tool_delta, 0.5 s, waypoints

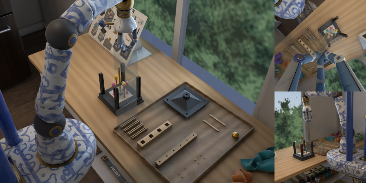R -51 768 1083, 0 100 -6, 47 5 88, 1, tips 0 -11 146, 7 4 146, -6 4 146. Base. Camera 1135, 0 68 73, 100 0 0

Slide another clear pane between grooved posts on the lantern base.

R586493528502500541499t500507496i490494494m509494494 B500500500
